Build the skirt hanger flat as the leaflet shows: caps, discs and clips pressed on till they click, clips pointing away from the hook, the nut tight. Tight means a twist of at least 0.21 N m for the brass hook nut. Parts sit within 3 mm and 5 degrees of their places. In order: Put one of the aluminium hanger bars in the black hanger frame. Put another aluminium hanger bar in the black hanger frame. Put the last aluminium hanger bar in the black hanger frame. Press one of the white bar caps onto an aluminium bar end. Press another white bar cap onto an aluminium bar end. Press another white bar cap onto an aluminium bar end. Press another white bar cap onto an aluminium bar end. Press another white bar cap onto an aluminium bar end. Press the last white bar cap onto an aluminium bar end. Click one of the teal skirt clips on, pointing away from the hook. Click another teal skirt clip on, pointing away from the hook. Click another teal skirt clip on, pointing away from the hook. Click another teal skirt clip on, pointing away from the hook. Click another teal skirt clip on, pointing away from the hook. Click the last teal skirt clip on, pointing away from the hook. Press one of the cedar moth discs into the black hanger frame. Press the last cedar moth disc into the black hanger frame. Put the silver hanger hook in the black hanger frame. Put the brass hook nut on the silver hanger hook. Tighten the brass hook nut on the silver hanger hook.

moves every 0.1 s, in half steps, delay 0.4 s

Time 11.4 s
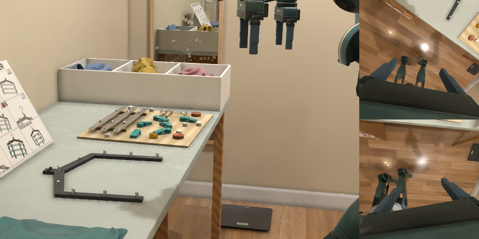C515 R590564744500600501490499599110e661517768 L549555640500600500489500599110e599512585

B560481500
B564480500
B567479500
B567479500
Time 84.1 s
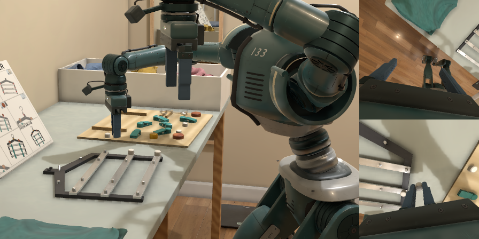C515 R456628687501600500472500596018e513568737 L503558520501600500480500598110e566530490

hold
hold
hold
hold
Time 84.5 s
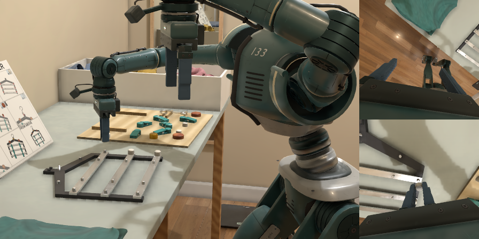C515 R450629680501600500472500596018e503570730 L503558519501600500480500598110e566530490

hold
R502512499500502500500
R502524499
R500530500
R500524500
R500520500
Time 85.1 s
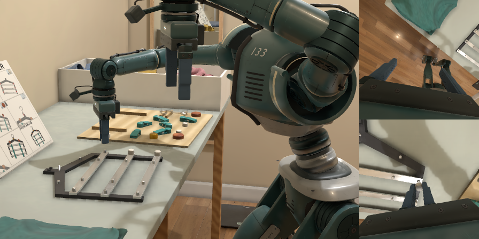C515 R450631679501600500472500596018e503571730 L503558520501600500480500598110e566530490

R500518500
R500520500
R499520498
R500520500
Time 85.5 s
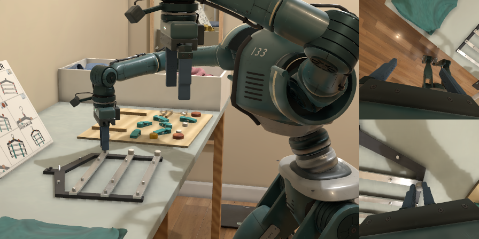C515 R450636680501600500473500596018e503572730 L503558520501600500480500598110e566530490

hold
R500512500
R500506500
R498498501
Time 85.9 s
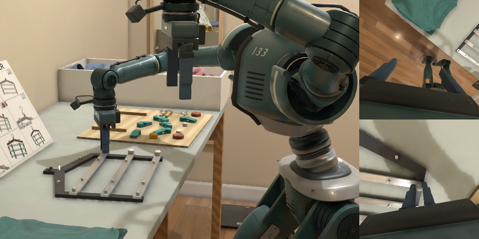C515 R450638679501600500473500596018e503573729 L503558519501600500480500598110e566530490

R498490501
R498488501
hold
hold
hold
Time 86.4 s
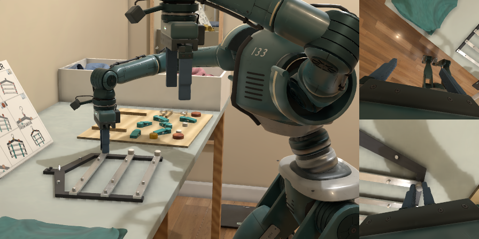C515 R450638679501600500473500596018e503573729 L503558520501600500480500598110e566530490

hold
R500502500
R500508500500500500511
hold
hold
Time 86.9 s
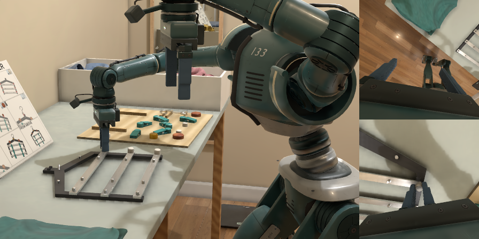C515 R450637679501600501473500596018e503573729 L503558520501600500480500598110e566530490

hold
R502498499
R502490499
R501478502
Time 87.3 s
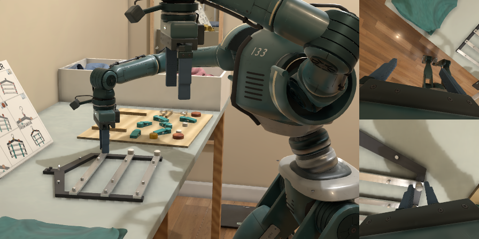C515 R450638680501600501472500596029e503573729 L503558520501600500480500598110e566530490

R503466507
R510462515500500500505
R521472528
R531486544
R546496564
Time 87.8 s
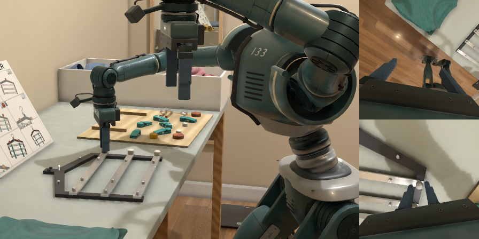C515 R450636679501600501473500596029e503573730 L503558520501600500480500598110e566530490

R556500579
R564502589
R567502592
R568502594
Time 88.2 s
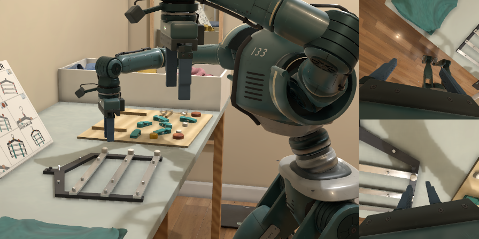C515 R453630684500600500473500596034e508570734 L503558519501600500480500598110e566530490

R568502594
R568504596
R568502596e597468513
R568502596e591472504
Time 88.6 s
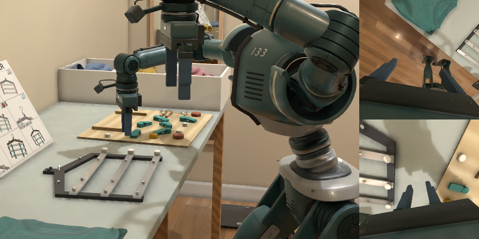C515 R467629703500600501472499596034e527565745 L503558520501600500480500598110e566530490

R566502595e589472498
R566502597e581474493
R566502597
R568502594
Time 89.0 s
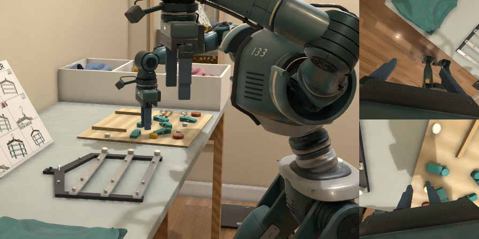C515 R481629723500600501472499596034e548557750 L503558520501600500480500598110e566530490

R566502595
R560502586
R552502576e536496488
R542500561e527502492
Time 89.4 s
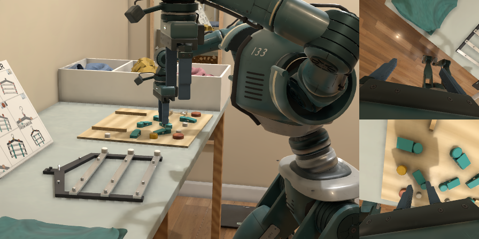C515 R496629742500600501472499596034e566551748 L503558520501600500480500598110e566530490

R530500544
R518504525
R507508512500502500500
R502506506
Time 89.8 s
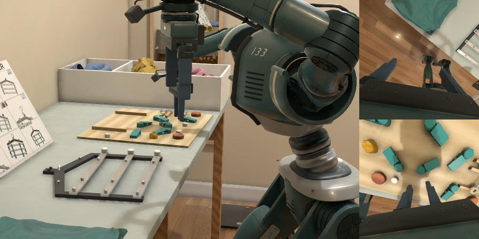C515 R509630760500600501472499596034e576548746 L503558520501600500480500598110e566530490

hold
hold
hold
hold
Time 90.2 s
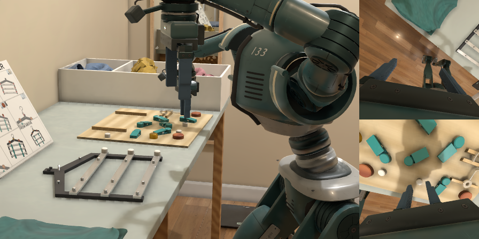C515 R513630767500600501473499596034e579548745 L503558520501600500480500598110e566530490

R502518499
R502536499
R500540500
R499530498
R499516498
